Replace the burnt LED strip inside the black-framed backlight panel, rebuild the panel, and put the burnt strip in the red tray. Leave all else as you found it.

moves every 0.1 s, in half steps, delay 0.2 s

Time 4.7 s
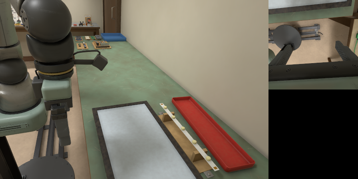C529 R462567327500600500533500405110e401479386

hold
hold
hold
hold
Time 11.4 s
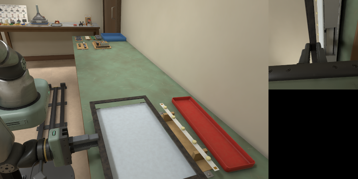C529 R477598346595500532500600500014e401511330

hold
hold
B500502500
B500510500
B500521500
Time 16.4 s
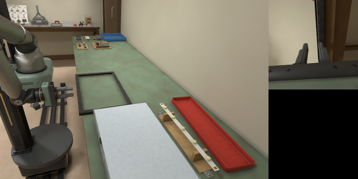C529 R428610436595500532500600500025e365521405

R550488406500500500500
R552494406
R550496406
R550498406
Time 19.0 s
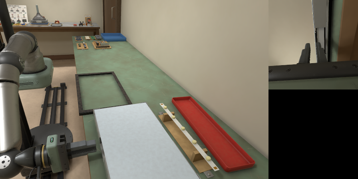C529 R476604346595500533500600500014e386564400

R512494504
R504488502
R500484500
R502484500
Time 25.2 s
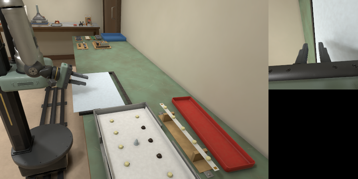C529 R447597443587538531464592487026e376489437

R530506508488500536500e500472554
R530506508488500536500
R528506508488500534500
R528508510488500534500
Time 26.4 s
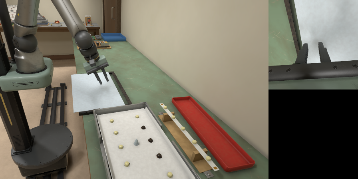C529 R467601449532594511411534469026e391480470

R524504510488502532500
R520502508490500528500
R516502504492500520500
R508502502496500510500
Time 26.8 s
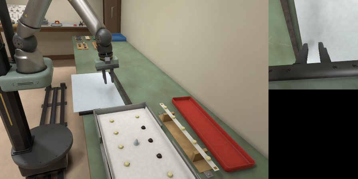C529 R472602451507600503406507467026e404486480

hold
hold
B500499500
B500494500
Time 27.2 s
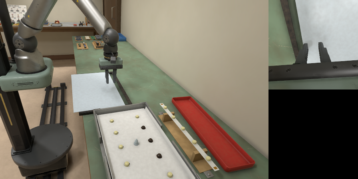C529 R474602452500600500405500467026e409489483

B500486500
B500476500
B500467500
B500459500
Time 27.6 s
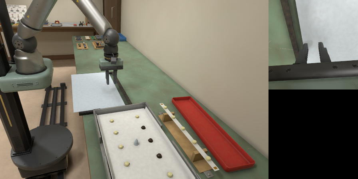C529 R475602448500600500406500467026e410489480

B500451500
B500445500
B500440501
B500436501
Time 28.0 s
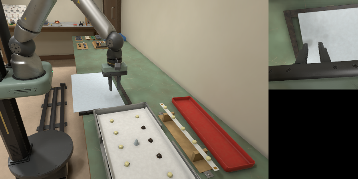C529 R482602430500600500406500467026e415489463

B500434500
B499433500
B499434500
B500436500
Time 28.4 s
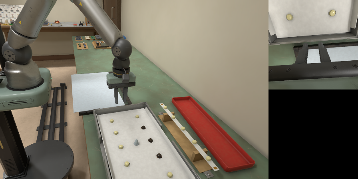C529 R491602402500600500406500467026e425489437

B500440500
B500444500
B500450500
B500457501
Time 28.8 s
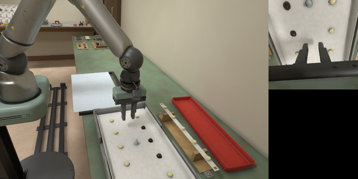C529 R499602379500600500406500467026e434489410

B500466501
B500474500
B500484500
B500493500
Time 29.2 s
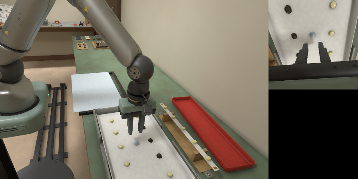C529 R506602359500600500406500467026e440489391

hold
hold
hold
hold
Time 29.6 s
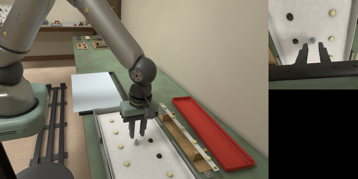C529 R507602357500600500406500467026e442489387

hold
R500518500
R502536498
R502540498
R500534500
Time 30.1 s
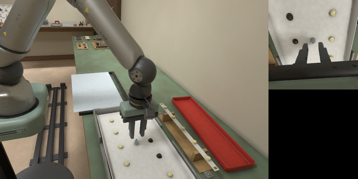C529 R507604357500600500406500467026e443489387

R500520500
hold
R500500500
R500500500500500500474
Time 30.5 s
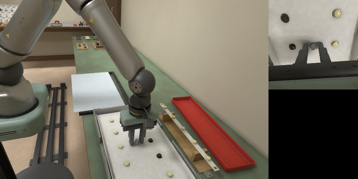C529 R507611356500600500406500467026e446492386

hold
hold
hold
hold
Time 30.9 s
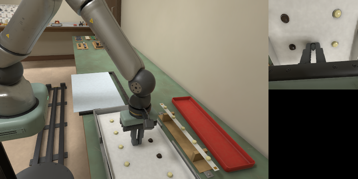C529 R507611356500600500406500467011e446492386

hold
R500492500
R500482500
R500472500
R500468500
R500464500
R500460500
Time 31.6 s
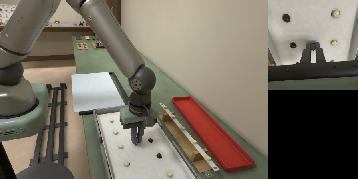C529 R507608356500600500406500467010e445491387

R500472500
hold
hold
hold
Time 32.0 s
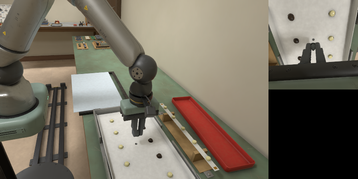C529 R507600356500600500406500467010e441488387

R504500530
R506500562
R508500586
R510500596
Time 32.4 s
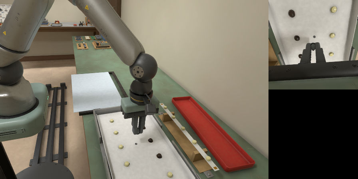C529 R508600361500600500406500467010e441488388

R510500602
R508500602
R508500602
R510500602
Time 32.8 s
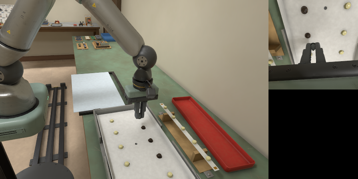C529 R510600382500600500406500467010e440487397

R510500600
R510500600
R510500602
R510504602
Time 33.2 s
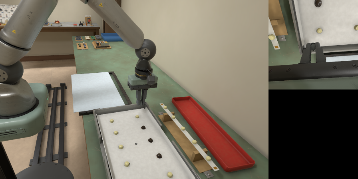C529 R512600405500600500406500467010e439488407

R510518594
R508534582
R504550548
R502558516
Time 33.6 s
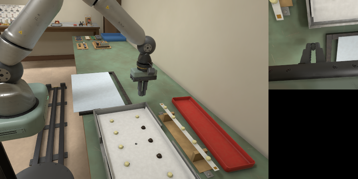C529 R514603426500600500406500467010e440491416

R500550500
R500534498
R500516500
R500506500500500500516
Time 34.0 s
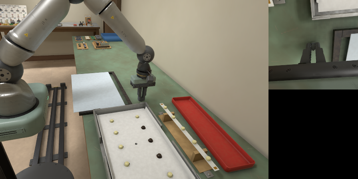C529 R514614430500600500406500467010e445497421

hold
hold
hold
hold
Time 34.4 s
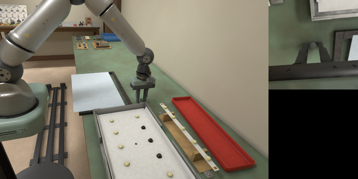C529 R514616430500600500406500467026e446498421

hold
R500470500
R502440496
R508434474500500502500
R516446450498500504490
R522468426498500506500
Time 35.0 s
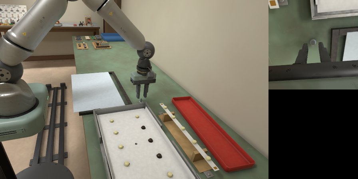C529 R515607429500600500406500467026e444495420

R526490412498500508500
R530504404496500510500
R530502404496500510500
R528502404498502508500
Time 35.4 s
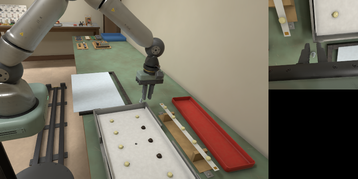C529 R520601412495600498406495467016e445494414

R528502404498502508500
R528502406496500508500
R528502408496500508500
R528502408496500508500
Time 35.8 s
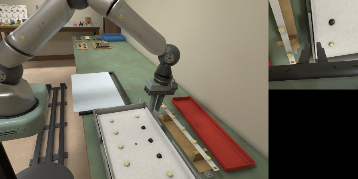C529 R526602391488599496406487468016e453500405

R526502410496500508500
R522502428498500506500
R516500450498500504500
R508500472
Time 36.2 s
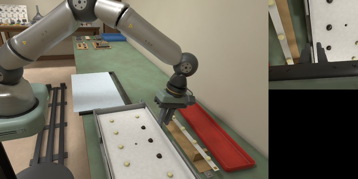C529 R532602373482598494407481468016e461508397

R504500488
hold
hold
hold
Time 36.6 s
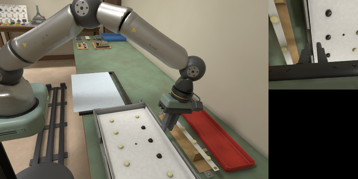C529 R534602366481598493407479468016e464512393

hold
R498520500
R496538498
R494542498
R494532498
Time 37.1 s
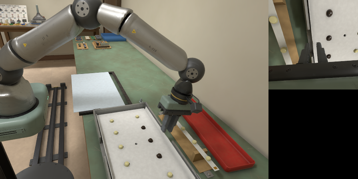C529 R534605366481598493407479468016e464512393

R496518498
hold
hold
R500500500500498500484
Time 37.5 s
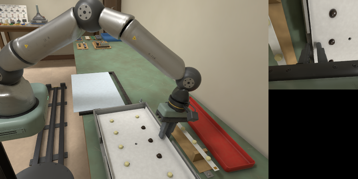C529 R533611365481598493407479468016e466514393

hold
hold
hold
R500496500
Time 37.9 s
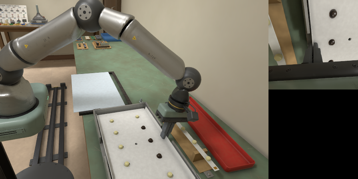C529 R533611365481598493408479468001e466514393

R500482500
R500466500
R500454500
R500452500
R500468500
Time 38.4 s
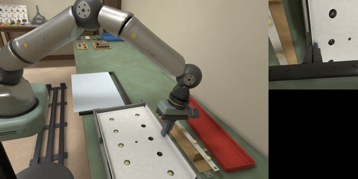C529 R533608365481598493408479468001e465513393

hold
hold
hold
R488500526
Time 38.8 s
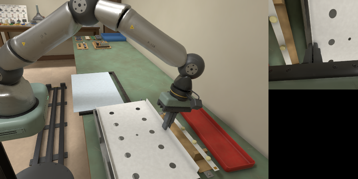C529 R533600365481598493408480468001e463510393

R474500556
R464498578500500502500
R460498586
R458498594
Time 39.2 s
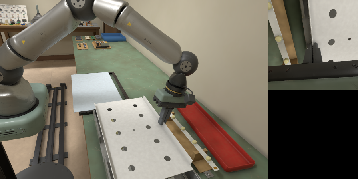C529 R529600373481598493408480468001e461507396

R458500596
R456500594
R456500592
R458498592
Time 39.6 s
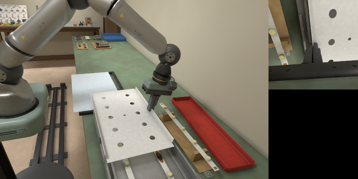C529 R520600394480598493408479468001e453500406

R458500594500502500500
R456500594e470482528
R458498594
R458498592
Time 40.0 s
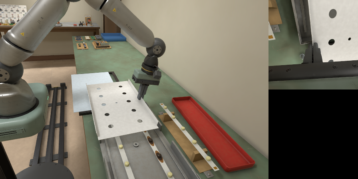C529 R510600415481598493407480469001e446495415

R458500594
R458500594
R458500594
R456500594
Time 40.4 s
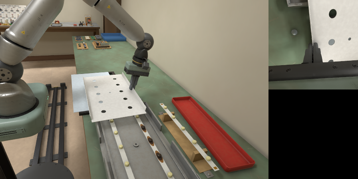C529 R500600436481598493407480469001e440492422

R456500594
R458502592
R462510586
R474532558
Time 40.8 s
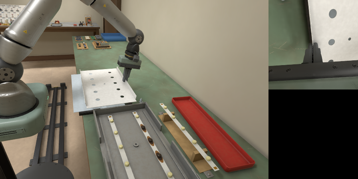C529 R491600457481598493407480469001e434492430

R488552526
R496548506
R500534500
R500516500
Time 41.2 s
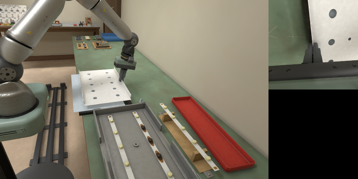C529 R486607467481598493407479469001e434495436

R500506500500500500515
hold
hold
hold
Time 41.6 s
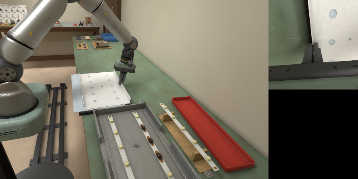C529 R486612467481598493407480468015e435497438

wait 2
R508466500
R514438496500500500508
R522450460502500498500
R530476424502500496500
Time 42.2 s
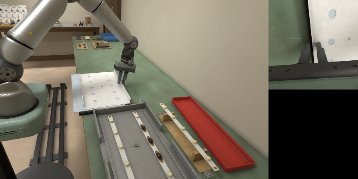C529 R487609467481598493407479468016e435496437

R532490404502500496500
R530498400502500494500
R530502398
R528502398500500496500
